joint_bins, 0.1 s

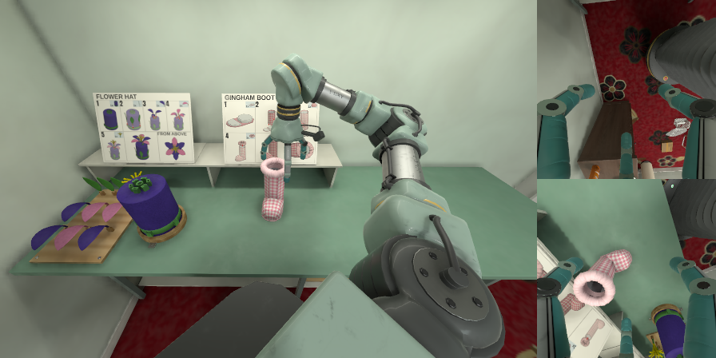R joints 98 69 -75 110 -135 142 86, 414 -391 305, 2 -1 -100, 15 99 0, 132, tips 0 -74 146, 64 37 147, -64 37 147. L joints 101 74 -78 126 -124 135 -100, 347 358 291, 0 0 -100, -26 -96 0, 100, tips 0 58 147, 50 -29 147, -50 -29 146. Torso joints 366. Base. Head -40 40. Camera 90 -55 630, 59 -49 -65, -64 -77 0

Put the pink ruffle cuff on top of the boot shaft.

129 129 129 132 129 130 130 237 128 128 128 128 128 128 128 128 128 128 128 128 128 128 128 128 179 128 128 128 128 128 128 128 128 128 128 128 128 128 128 128
